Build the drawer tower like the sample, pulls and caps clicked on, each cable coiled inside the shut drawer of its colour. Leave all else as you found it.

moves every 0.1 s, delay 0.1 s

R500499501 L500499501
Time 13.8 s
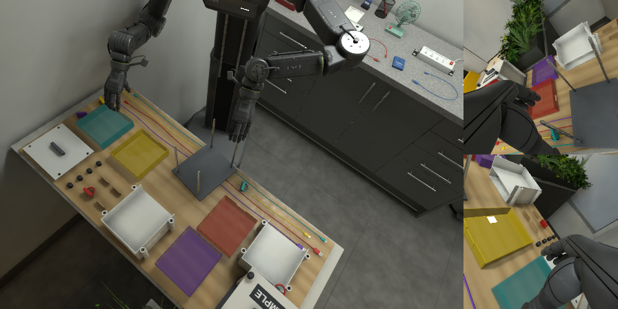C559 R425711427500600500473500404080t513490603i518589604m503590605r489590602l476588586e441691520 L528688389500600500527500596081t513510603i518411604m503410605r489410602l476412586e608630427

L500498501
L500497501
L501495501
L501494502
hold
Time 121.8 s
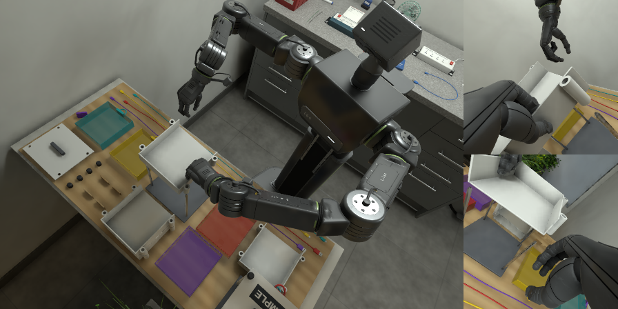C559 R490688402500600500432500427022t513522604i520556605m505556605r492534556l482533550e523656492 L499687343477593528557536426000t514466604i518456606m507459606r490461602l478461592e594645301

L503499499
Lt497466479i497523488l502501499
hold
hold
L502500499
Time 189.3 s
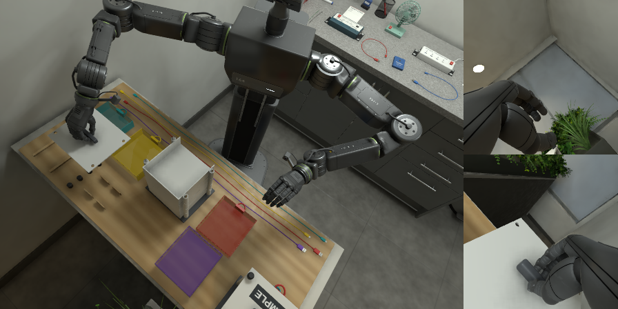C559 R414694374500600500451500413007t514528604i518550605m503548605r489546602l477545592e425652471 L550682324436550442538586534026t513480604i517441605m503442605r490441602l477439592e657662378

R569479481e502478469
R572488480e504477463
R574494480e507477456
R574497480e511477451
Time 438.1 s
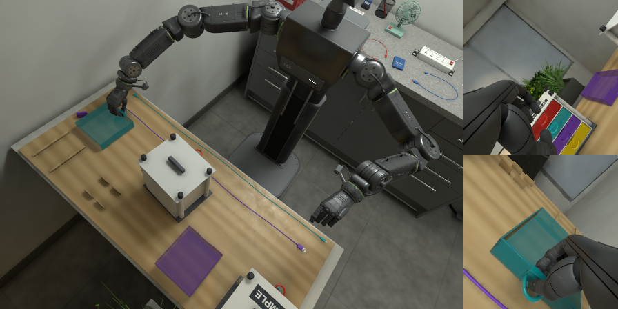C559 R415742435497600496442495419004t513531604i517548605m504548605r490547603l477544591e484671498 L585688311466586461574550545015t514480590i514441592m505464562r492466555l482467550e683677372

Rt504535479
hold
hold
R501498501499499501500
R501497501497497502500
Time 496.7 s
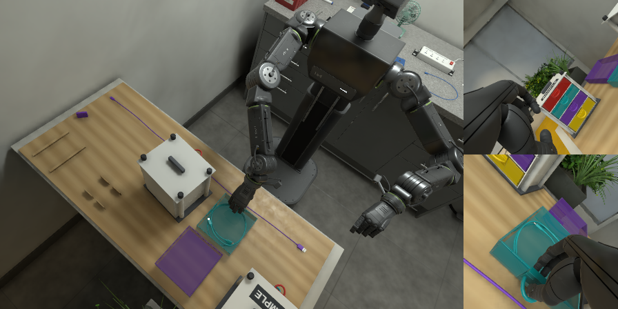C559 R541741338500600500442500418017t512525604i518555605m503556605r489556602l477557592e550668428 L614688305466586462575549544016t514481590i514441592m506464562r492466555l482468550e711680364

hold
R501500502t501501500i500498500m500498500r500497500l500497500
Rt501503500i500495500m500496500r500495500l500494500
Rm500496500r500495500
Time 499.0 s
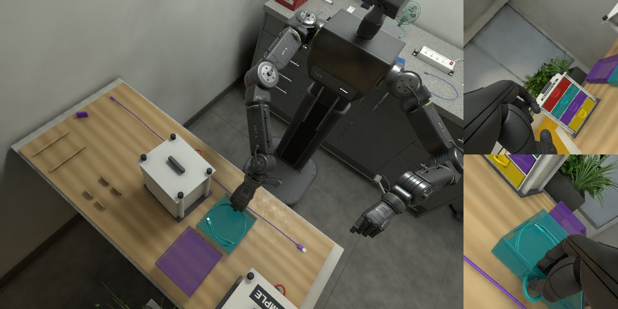C559 R541741338497600495445495417003t513531604i517547606m503547604r490546602l476544592e548668429 L614688305466586462575549544016t514480590i514441592m506464562r492466555l482468550e711680364

R501486504490493506500t504532482i499477488m501492496
R501481504491494505500
R501477503494496504500
R501475502496498502500
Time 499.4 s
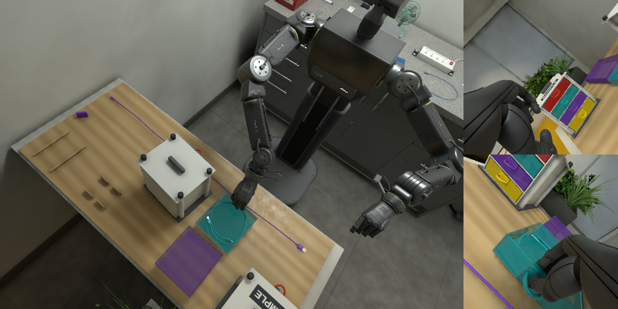C559 R541737339491598484452482414003t515532603i518549606m503547605r490545602l476544592e542666433 L614688305466586462575549544016t514480590i514441592m506464562r492466555l482468550e711680364

R500477502t501530483i498475487m501491496
R500483502
R500490502
hold
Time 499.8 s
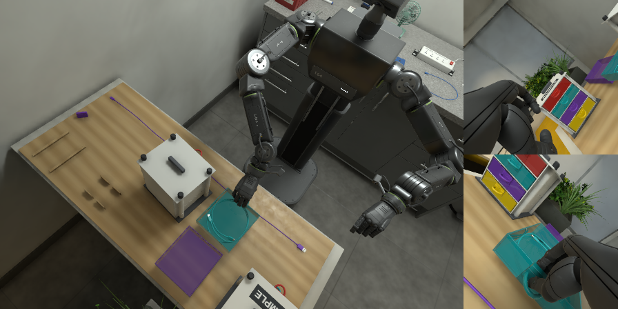C559 R541730339491598482453479414003t515532603i518549606m504547605r490545602l476544592e539662435 L614688305466586462575549544016t514481590i514441592m506464562r492466555l482468550e711680364

R500497501
hold
hold
hold
R502497505t500530484i498474486
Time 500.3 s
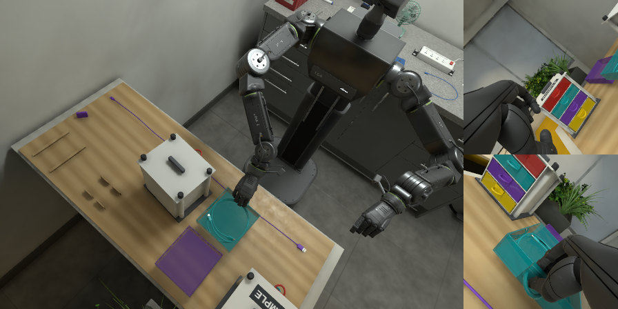C559 R541729338491598482454480414003t515532603i517549606m504547605r490545602l476544592e539661435 L614688305466586462575549544016t514480590i514441592m506464562r492466555l482468550e711680364

R505496508500501500500
R509493513501501499500e496491503
R514491518501502499500e495487504
R519488525502503498500
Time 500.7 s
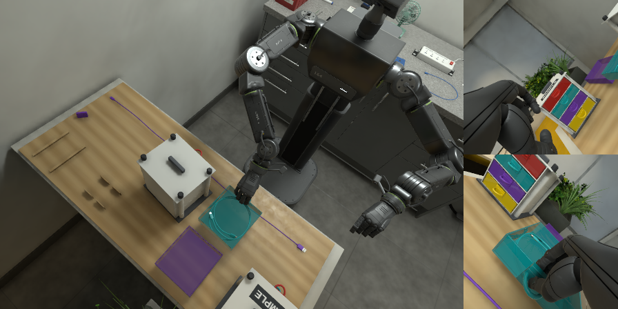C559 R543728341491598483453481414003t515532603i518548606m504547605r490545602l476544592e538660436 L614688305466586462575549544016t514480590i514441592m506464562r492466555l482468550e711680364

R524485531503503497500
R529482536504504496500
R531481540504504495500e491482511
R532480541504504495500t499530484e492482511
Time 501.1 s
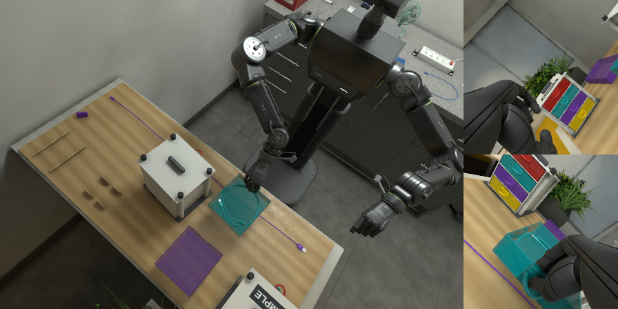C559 R552723352494599487448485416003t515532603i518548606m504547605r490545602l476544592e534654440 L614688305466586462575549544016t514480590i514441592m506464562r492466555l482468550e711680364

R530481542504504495500e492483512
R522482541504504496500e491484514
R513483540503504497500e490486516
R502485539503503497500e487486522
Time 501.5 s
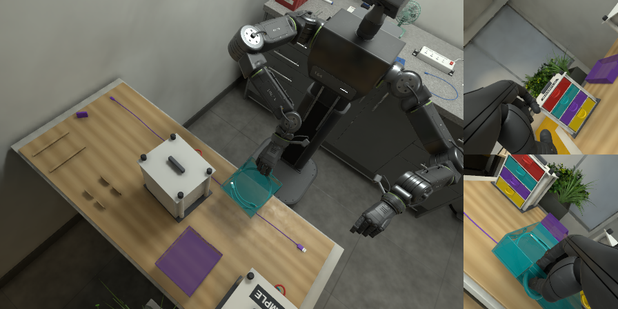C559 R561717366499600491444492418003t514532603i518548606m504547605r490546602l476544592e531648445 L614688305466586462575549544016t514481590i514441592m506464562r492466555l482468550e711680364

R491487538
R480490537
R471491536
R465492535e480495544
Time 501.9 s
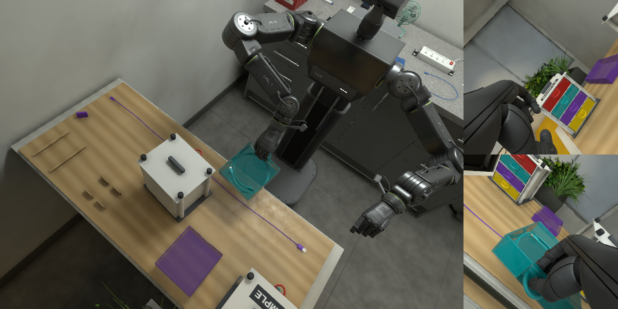C559 R558712379501600493442495419003t514532603i518548606m504547605r490546602l476544592e525644454 L614688305466586462575549544016t514481590i514441592m506464562r492466555l482468550e711680364

R462493534e483495545
R461493534
R462493533t499529484i497474485
R464493532
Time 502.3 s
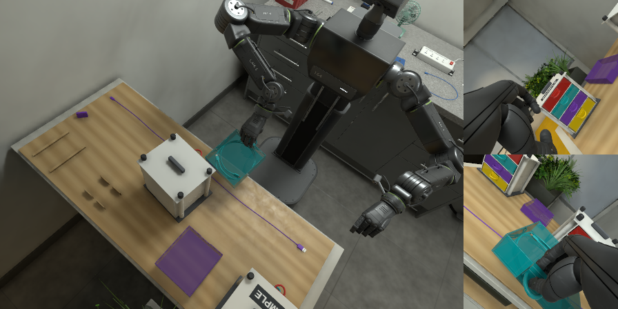C559 R544710390501600493442495419003t514532603i518548606m504547606r490546602l476544592e518642470 L614688305466586462575549544016t514480590i514441592m506464562r492466555l482468550e711680364

R467493529
R472494525e497499535
R478496520
R485496515
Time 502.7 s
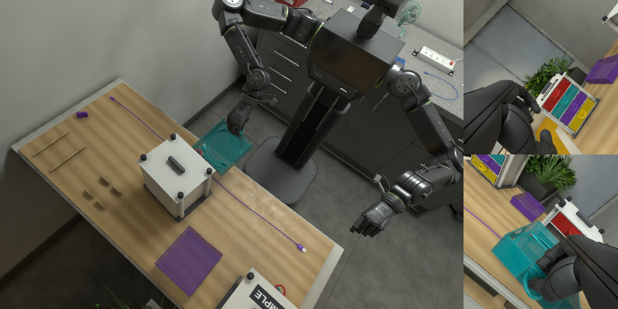C559 R532708400501600493442495419003t514531603i519548606m504547606r490546602l476544592e515642489 L614688305466586462575549544016t514481590i514441592m506464562r492466555l482468550e711680364

R490497510
R495498506500501500500
hold
hold
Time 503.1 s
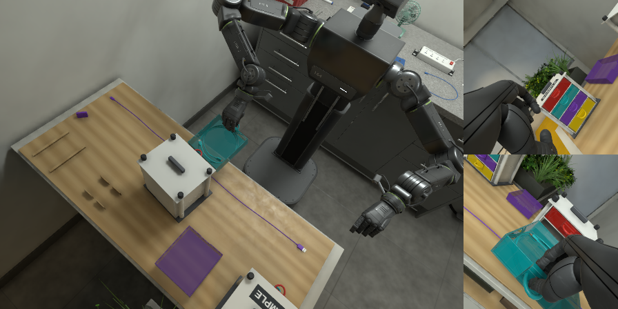C559 R529708403502600493441495419003t514531603i519548606m504547606r490546602l476544592e515643493 L614688305466586462575549544016t514481590i514441592m506464562r492466555l482468550e711680364

Rt498529485m500492495
hold
hold
hold
